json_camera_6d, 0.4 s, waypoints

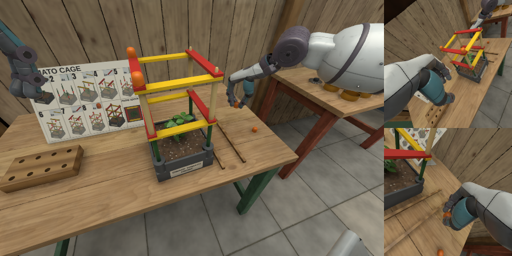R 185 -105 618, 2 75 66, -67 -48 56, 12, tips 21 40 153, 34 71 155, 8 74 154. L -248 -39 191, 0 73 68, -22 67 -71, 42, tips 21 -27 153, 33 -89 154, 9 -89 154. Base. Head -32 43. Camera 496, 0 -73 -68
{"right": {"position": [0.185, -0.105, 0.618], "rotation": [-0.739, 0.458, -0.494, -0.674, -0.482, 0.560], "gripper": 0.012, "thumb": [0.021, 0.040, 0.153], "index": [0.034, 0.071, 0.155], "middle": [0.008, 0.074, 0.154]}, "left": {"position": [-0.248, -0.039, 0.191], "rotation": [0.977, 0.146, -0.158, -0.215, 0.668, -0.713], "gripper": 0.042, "thumb": [0.021, -0.027, 0.153], "index": [0.033, -0.089, 0.154], "middle": [0.009, -0.089, 0.154]}, "base": [0.000, 0.000, 0.000], "head": [-0.563, 0.754]}

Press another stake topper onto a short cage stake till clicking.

{"right": {"position": [0.105, -0.201, 0.511], "rotation": [-0.698, 0.486, -0.526, -0.716, -0.453, 0.532], "gripper": 0.000, "thumb": [0.023, 0.052, 0.149], "index": [0.033, 0.065, 0.152], "middle": [0.008, 0.070, 0.152]}, "left": {"position": [-0.248, -0.039, 0.191], "rotation": [0.977, 0.146, -0.158, -0.215, 0.668, -0.712], "gripper": 0.042, "thumb": [0.021, -0.027, 0.153], "index": [0.033, -0.089, 0.154], "middle": [0.009, -0.089, 0.154]}, "base": [0.000, 0.000, 0.000], "head": [-0.561, 0.753]}
